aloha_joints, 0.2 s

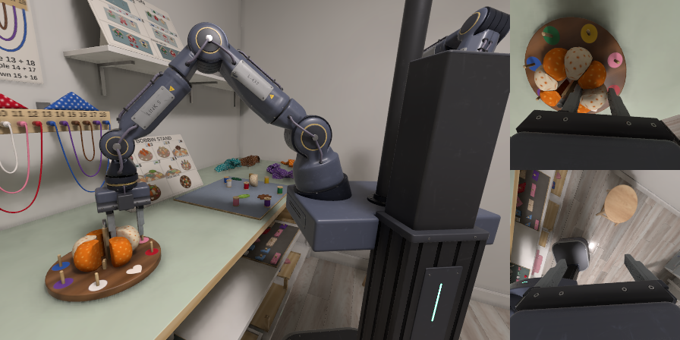R joints 9 7 -2 88 -20 82 -8, 407 -367 372, 0 0 -100, 0 -100 0, 110. L joints 89 33 -14 86 16 43 -82, -9 672 81, 0 0 -100, 47 -88 0, 48. Torso joints 576. Base. Camera -573 421 378, 97 -12 -23, -11 -99 3
[1.557, 0.569, -0.248, 1.505, 0.287, 0.749, -1.431, 0.44, 0.153, 0.125, -0.035, 1.531, -0.343, 1.428, -0.148, 1.00, 0.576, 0.000, 0.000, 0.000]

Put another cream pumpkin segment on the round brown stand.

[1.562, 0.589, -0.242, 1.504, 0.294, 0.729, -1.437, 0.36, 0.153, 0.125, -0.035, 1.531, -0.343, 1.428, -0.148, 1.00, 0.576, 0.000, 0.000, 0.000]
